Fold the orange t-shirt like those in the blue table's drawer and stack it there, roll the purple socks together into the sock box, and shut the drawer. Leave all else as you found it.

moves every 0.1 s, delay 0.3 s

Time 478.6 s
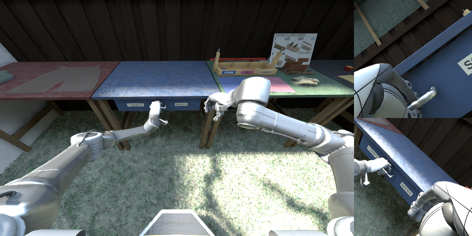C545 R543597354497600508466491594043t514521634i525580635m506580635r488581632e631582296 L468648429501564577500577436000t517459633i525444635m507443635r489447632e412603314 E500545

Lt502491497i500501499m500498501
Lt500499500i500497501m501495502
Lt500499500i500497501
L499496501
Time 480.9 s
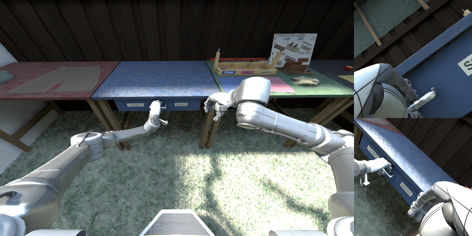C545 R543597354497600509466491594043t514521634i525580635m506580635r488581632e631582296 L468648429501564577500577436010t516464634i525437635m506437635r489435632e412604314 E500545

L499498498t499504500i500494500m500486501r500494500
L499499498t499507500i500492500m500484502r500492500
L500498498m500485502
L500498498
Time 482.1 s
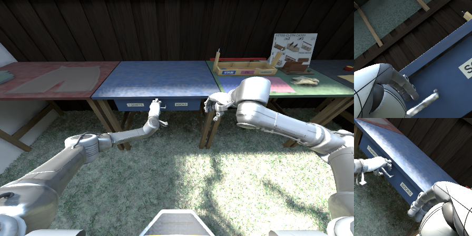C545 R543597354497600508466491594043t514521634i525580635m506580635r488581632e631582296 L468645423500564577500577436042t514476634i525423635m506412636r489422632e407604312 E500545

Rt499495500i500506500m500506500r500506500 L498486482498501501500t499507500i500493500m500495500r500493500
Rt499491500i500509500m500509500r500509500 L497487482497502500500t498510500i500490500m500491500r500490500e484492496
Rt498489500i500511500m500510500r500511500 L496487482496502500500t498510500i500490500m500490500r500490499e483490497
Rt498489500i500511500m500511500r500511500 L496487482496502500500e485490497
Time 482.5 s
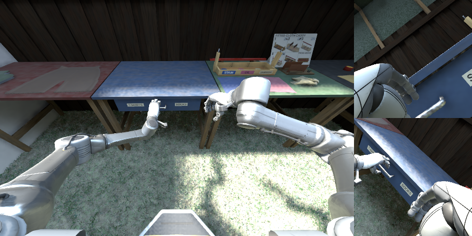C545 R543597354497600508466491594044t514521634i525581635m507581635r488581632e631582296 L468639416500564577500577436039t514477634i525422635m507421635r489421632e401603309 E500545

Rt498489500i500511500m500511500r500511500 L497487482496502500500i500496500
Rt498489500i500511500m500511500r500511500 L496487482497502500500
L496487482496502500500t500501500
L496487482496502500500
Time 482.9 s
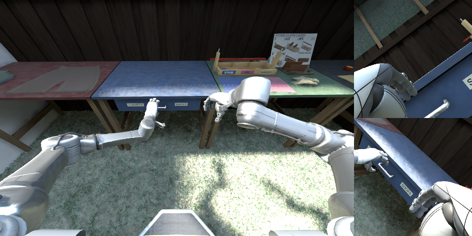C545 R543597354497600508466491594067t512509634i525593635m507592635r488594632e631582296 L467634409502568573498573432061t512488634i525410635m507410635r489410631e393599307 E500545

L496487483496502500500
L496487482496502501500t500501500i500499500m500498500r500498500e487487497
L496486481496502501500t499505500i500495500m500495500r500495500e487486497
L495486479496501500500t499508500i500492500m500492500r500491500e486486496
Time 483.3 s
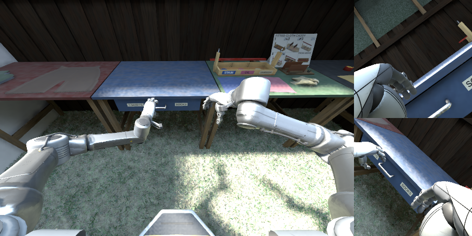C545 R543597355497600508466491594088t510499634i525603635m507603635r488604632e631582296 L465630402504572570496570429064t512489634i525409635m507409635r489409631e387595305 E500545

L494487478495501500500t498510500i500489500m500490500r500490500
L494487479495502501500t499508500m500492500r500492500
L494486479495502501500
L494486479495502501500
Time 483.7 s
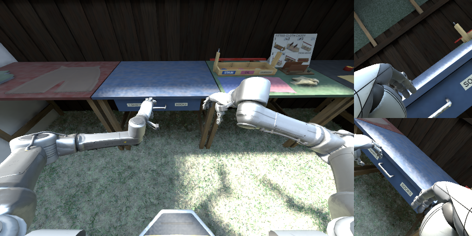C545 R543597355497600508466491594089t510498634i525604635m507603635r488604632e631582296 L464625395505575565494566425070t512492634i525406636m507406635r489406631e381590303 E500545

L493486478495502501500
L494487478495502500500e487482494
L494487479495502500500
L494488481496502501500
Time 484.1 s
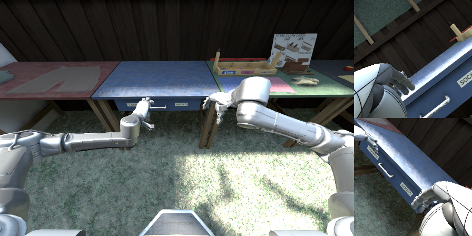C545 R543597355497600508466491594089t510498634i525604635m507603635r488604632e631582296 L461620385506580559491559420088t510501634i525397636m507397635r488396631e375584300 E500545

L496492487497501501500
hold
hold
hold
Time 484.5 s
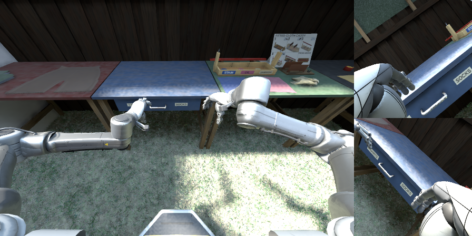C545 R543597355497600508466491594089t510498634i525604635m507603635r488604632e631582296 L458615376508584554488554417088t510502634i525397636m507397635r488396631e369577296 E500545

L500499499
hold
hold
hold
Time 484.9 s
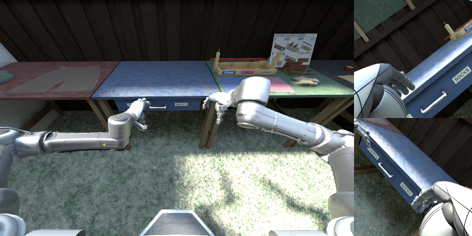C545 R543597355497600508466491594089t510498634i525604635m507603635r488604632e631582296 L458614375507585552488553416088t510502634i525397636m507397635r488396631e368576296 E500545

hold
hold
hold
hold
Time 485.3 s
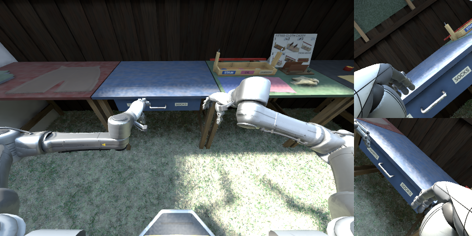C545 R543597355497600508466491594089t510498634i525604635m507603635r488604632e631582296 L458614375507585552488553416088t510502634i525397636m507397635r488396631e368576296 E500545

hold
hold
